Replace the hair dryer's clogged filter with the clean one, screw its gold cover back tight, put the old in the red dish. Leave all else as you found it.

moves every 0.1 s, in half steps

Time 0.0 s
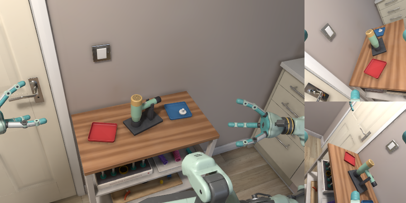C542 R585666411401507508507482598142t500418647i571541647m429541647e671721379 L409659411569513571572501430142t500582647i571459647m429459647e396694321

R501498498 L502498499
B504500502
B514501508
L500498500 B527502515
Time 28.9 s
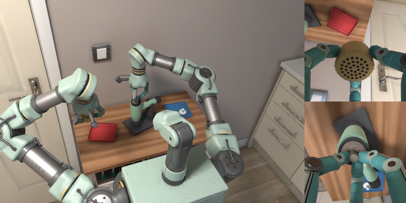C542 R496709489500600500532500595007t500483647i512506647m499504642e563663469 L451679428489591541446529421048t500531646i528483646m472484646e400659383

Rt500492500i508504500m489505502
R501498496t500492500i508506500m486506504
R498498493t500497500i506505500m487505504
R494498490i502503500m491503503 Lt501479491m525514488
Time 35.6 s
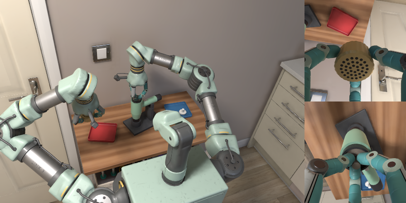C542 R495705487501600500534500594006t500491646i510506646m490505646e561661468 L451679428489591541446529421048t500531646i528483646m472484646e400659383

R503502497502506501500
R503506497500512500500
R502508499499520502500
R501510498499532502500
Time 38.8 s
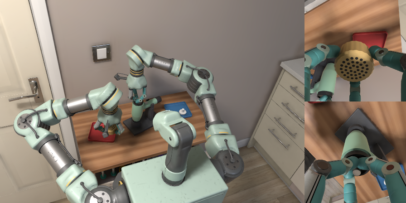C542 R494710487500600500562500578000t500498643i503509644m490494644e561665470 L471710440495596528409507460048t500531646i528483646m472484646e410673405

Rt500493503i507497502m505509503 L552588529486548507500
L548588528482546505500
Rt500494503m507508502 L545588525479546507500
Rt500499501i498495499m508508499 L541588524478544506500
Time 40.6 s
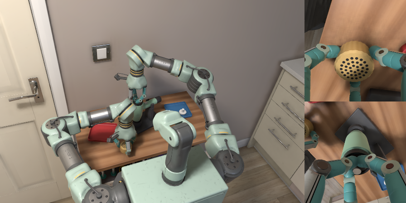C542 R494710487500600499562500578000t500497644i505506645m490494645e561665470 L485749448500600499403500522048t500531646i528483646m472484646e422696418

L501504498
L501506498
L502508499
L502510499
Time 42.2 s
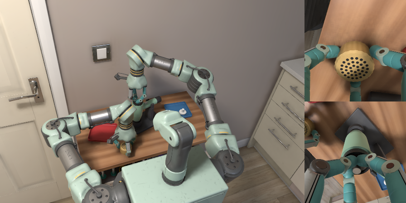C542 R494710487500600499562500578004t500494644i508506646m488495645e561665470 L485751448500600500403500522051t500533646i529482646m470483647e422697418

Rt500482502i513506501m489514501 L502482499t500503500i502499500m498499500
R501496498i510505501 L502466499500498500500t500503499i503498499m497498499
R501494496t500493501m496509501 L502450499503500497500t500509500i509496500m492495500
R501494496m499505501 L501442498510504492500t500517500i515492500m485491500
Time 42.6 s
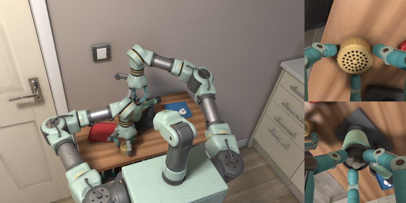C542 R495709487500600499562500578029t500477646i519511646m479509646e561665470 L485746448501600500402500522065t500540646i535479646m465480646e422695418

R501494496m500504501 L498444501521510485500t500524501i521489501m480488501
Rm500502500 L497450505529514479500m484491500
L495456511536516474500
L495460517538516475500t500504500
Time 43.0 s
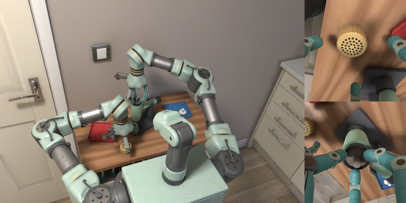C542 R495709487500600499562500578030t500477647i520512647m480512646e561665469 L485738450513598515405508530106t500561647i553469647m447470647e416694414

L496464522540516475500
L497468526540516475500
L497472528542516476500
L496474530542516476500
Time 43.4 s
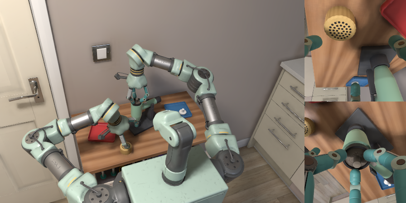C542 R494709487500600499562500578030t500477647i520512647m480512646e561665469 L484733455528590535410513541108t500562647i553469647m447470647e409700406

L496478532543516478500
L497480534543514478500
L499482535544514481500
L500484537544512481500
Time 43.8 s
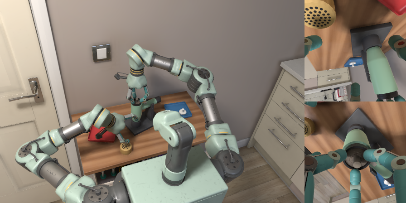C542 R494709487500600499562500578030t500477647i520512647m480512646e561665469 L484730461542575552415512551108t500562647i553469647m446470647e404709399

L502486538544512481500
L504488538544510481500
L507490537544510483500
L509492536543508485500
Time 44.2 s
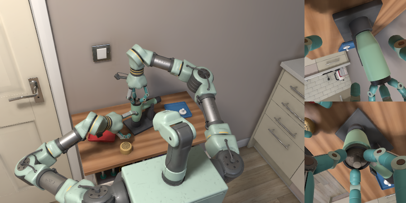C542 R494709487500600499562500578030t500477647i520512647m480512646e561665469 L485728468552556565419507559108t500562647i553469647m446470647e403720392

L511494530539506486500
L510496525534506488500
L510496517525504490500
L509498513518502495500
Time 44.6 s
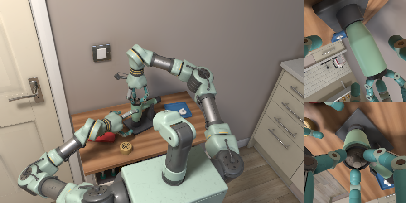C542 R494709487500600499562500578030t500477647i520512647m480512646e561665469 L487727472557540572422501562108t500562647i553469647m446470647e404730388

hold
hold
L504498499502500499500
hold
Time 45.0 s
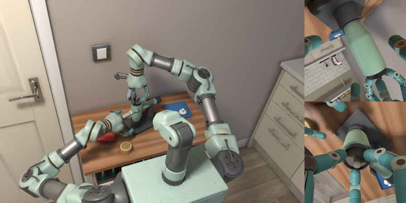C542 R494709487500600499562500578030t500477647i520512647m480512646e561665469 L487727473558537573422500562108t500562647i553469647m446470647e405732387

hold
hold
L509498506t500495500i499501500m502501500
L516500517t500490500i492505500m509505500
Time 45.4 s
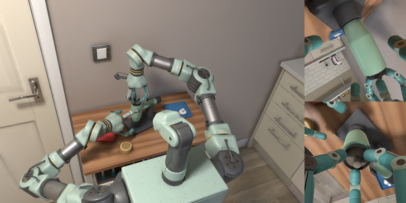C542 R494709487500600499562500578030t500477647i520512647m480512646e561665469 L488727474558536573422500562105t500559647i553469647m447470647e405733387

L526502528t500496500i499501500m502501500
L530502535t500493500i492505500m509505500
L531502537501502502500t500504500i502499500m498498500
L528500534t500502500i498501500m503501500
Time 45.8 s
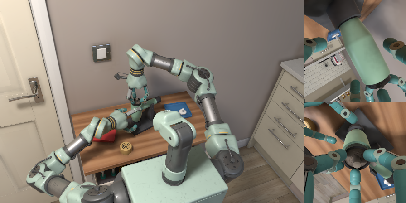C542 R494709487500600499562500578030t500477647i520512647m480512646e561665469 L492728479558537573422500563094t500555647i548472647m453473647e410734392

L525500530t500499500i496502500m504502500e521496530
L520500524500500500500t500496500i497502500m504503500
L518498519t500496500i496502500m504503500
L514498516t500496500i496502500m504503500
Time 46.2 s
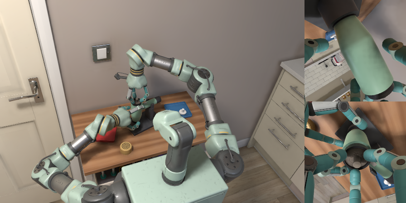C542 R494709487500600499562500578030t500477647i520512647m480512646e561665469 L495728484558537572422500563086t500552647i544474647m457476647e413733397

L510498511m504502500
Lt500496500i496502500m504502500
L502498501502500501500t500495500i496503500m505502500
Lt500495500i496503500m504502500
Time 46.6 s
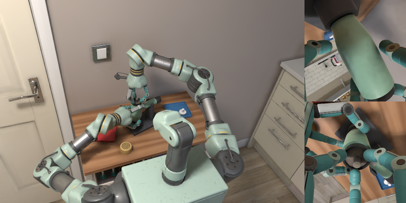C542 R494709487500600499562500578030t500477647i520512647m480512646e561665469 L496728485558536573422499563075t500547647i540477647m462478647e414733398

Lt500495500i496503500m504503500
Lt500495500i495503500m504503500
L501496498501500502500t500500499i495503500m500501500
Li495503500
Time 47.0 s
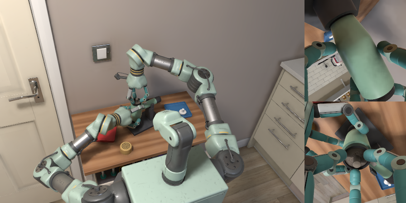C542 R494709487500600499562500578030t500477647i520512647m480512646e561665469 L496728485558536573422499563069t500545647i535480647m463478647e414734398

Li495503500
Li498501499
L502498499t500493500i493504498m508504499
Lt500487498i486508495m516509496
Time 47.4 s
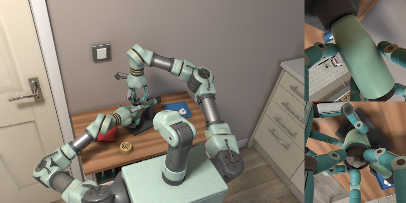C542 R494709487500600499562500578030t500477647i520512647m480512646e561665469 L496728485558536573422498563065t500544646i532481647m466479647e414733398

Lt500483497i480512493m521512494
Lt500483496i482512493m515512494
Rt500505500i496497500m504498500 Lt500480496i484514494m512512495
R502500499 Lt500481496m509512496
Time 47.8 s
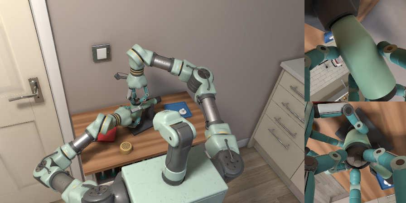C542 R494709487500600499562500578026t500479647i518510647m481511646e561665469 L496728485558537573422498563057t500544646i527481646m473481645e414733398

Rt500505500i495497500m504498500 Li487515494m509513496
R504502501t500505500i495497500m504498500
Rt500505500i495497500m504498500 Li488516494m508514496
Rt500505500i495497500m504497500
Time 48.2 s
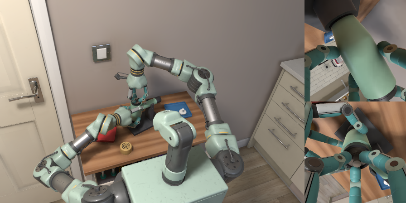C542 R495709488500600499562500578015t500485647i513507647m486509646e561665470 L496728485558537573422498563058t500544646i527482646m472481646e414733398

Rt500505500i499500499m504497500
R501498498500502500500t500505500i500500499m504497500 Lt500481496i489517494m507514496
Rt500505500m504498500
Rt500500499m504498500
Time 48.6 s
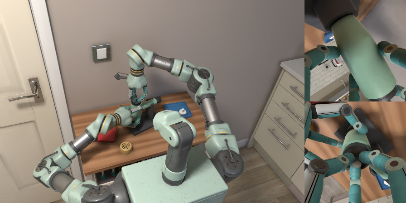C542 R495709488500600499563500578009t500490647i514508647m490506647e561665470 L496728485558537573422498563058t500545646i527482646m472482646e414733398

Rt500502499i498499499m502499499 Li490518494m506514496
R502498499500502500500t500506497i492496496m506496496
Rt500510495i488493493m510494493
R503494497t500511494i485492492m513492492 Li491518495m505514497
R503490497
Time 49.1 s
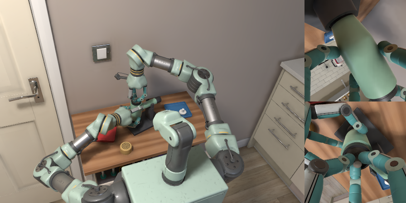C542 R495710488500600499564500577006t500491646i513507646m491505646e561665470 L496728485558537573422498563058t500545647i527482646m472482646e414733398

R503486497m512493493
R502484499t500510495
R501482498i486492492
R501482498 Li493518495m505515496
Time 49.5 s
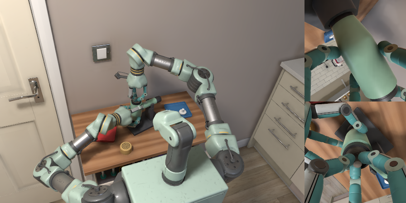C542 R495708488500600499564500577006t500491646i512507646m491505646e561664469 L496728485558536573422498563058t500545647i526483646m471482646e414733398

R501482498
R502482499
R503476497
R503478497
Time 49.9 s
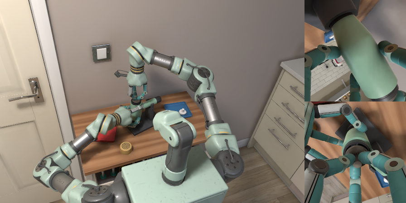C542 R495706488500600499564500577006t500492646i512507646m491505646e561662469 L496728485558537573422498563058t500546647i526483646m471483646e414733398

R503482497
R501490498
R501496498
hold
